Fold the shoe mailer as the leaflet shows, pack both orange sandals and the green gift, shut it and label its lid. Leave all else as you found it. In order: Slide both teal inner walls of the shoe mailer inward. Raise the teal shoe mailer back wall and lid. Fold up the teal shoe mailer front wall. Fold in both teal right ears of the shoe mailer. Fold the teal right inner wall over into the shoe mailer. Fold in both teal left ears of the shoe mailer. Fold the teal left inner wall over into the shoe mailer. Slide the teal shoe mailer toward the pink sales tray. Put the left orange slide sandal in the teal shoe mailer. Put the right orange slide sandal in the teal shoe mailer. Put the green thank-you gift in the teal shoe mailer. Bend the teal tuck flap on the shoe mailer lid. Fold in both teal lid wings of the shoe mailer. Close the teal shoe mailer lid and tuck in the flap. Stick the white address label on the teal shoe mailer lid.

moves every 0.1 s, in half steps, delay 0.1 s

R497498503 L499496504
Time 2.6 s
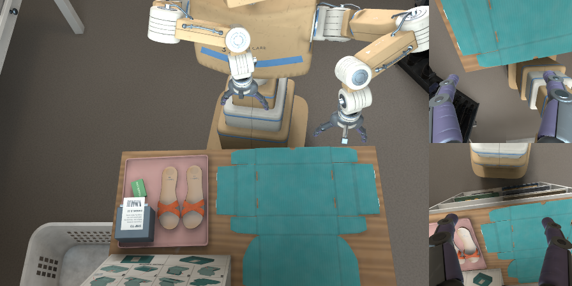C565 R495794420500600500598500481126t500426646i500574647e444713441 L569795387500600500402500519126t500575646i500426647e608715423

hold
L498498501
R500498502 L498498501
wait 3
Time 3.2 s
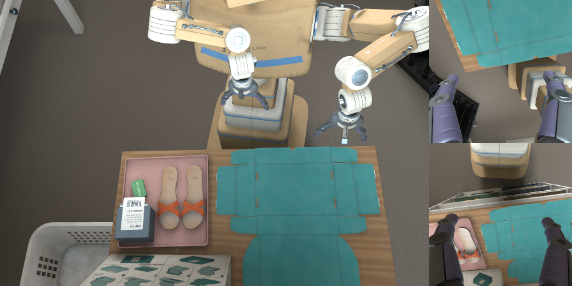C565 R495794420500600500598500480126t500426646i500574647e444713441 L569795387500600500402500519126t500575646i500426647e608715423

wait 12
B498503503
B494512509
B489524518
B484533525
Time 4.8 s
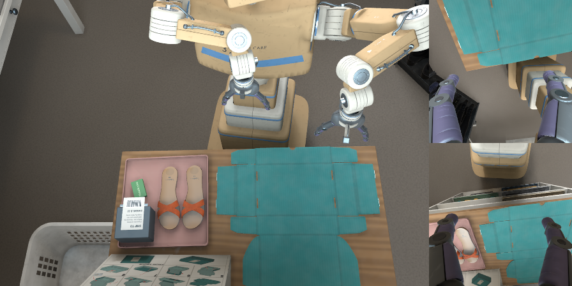C565 R497794420500600500598500482126t500426646i500574647e447713441 L571795388500600500402500518126t500575646i500426647e611715425

B479541531
B477544534
B478543534
B480539530
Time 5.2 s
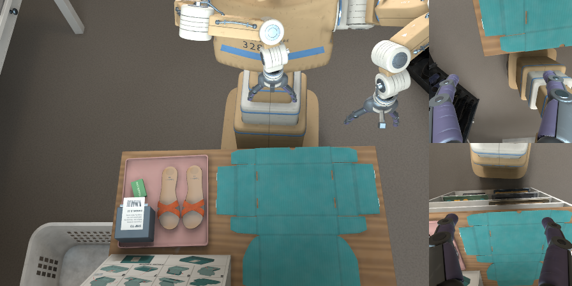C565 R522794426500600500600500490126t500426646i500574647e469713441 L598795400500600500400500510126t500575646i500426647e634715440

R492498500 B484533525
B489522517
B495511508
hold
